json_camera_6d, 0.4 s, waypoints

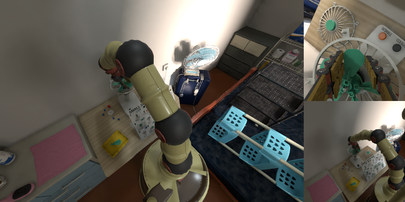R -187 -134 931, 29 32 90, -25 94 -25, 43. Base. Camera 966, 0 -58 -82
{"arm": {"position": [-0.187, -0.134, 0.931], "rotation": [0.923, 0.153, -0.352, -0.249, 0.936, -0.248], "gripper": 0.043}, "base": [0.000, 0.000, 0.000]}

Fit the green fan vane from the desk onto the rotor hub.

{"arm": {"position": [-0.182, -0.131, 0.933], "rotation": [0.942, 0.143, -0.302, -0.225, 0.939, -0.260], "gripper": 0.037}, "base": [0.000, 0.000, 0.000]}
